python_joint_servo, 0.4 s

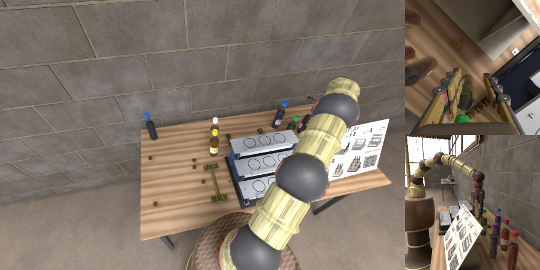R joints 67 49 17 48 0 66 82, 337 -727 946, 0 1 -100, -51 86 1, 42. Torso joints 233. Base. Camera 42 143 1720, 55 -31 -77, -50 -87 0
arm.servo_j([1.175, 0.864, 0.298, 0.833, 0.007, 1.154, 1.431])
arm.gripper.move(0.042)
torso.move(0.233)
base.move(0.000, 0.000, 0.000)

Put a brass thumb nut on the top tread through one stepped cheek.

arm.servo_j([1.220, 1.173, 0.195, 0.585, 0.003, 1.180, 1.500])
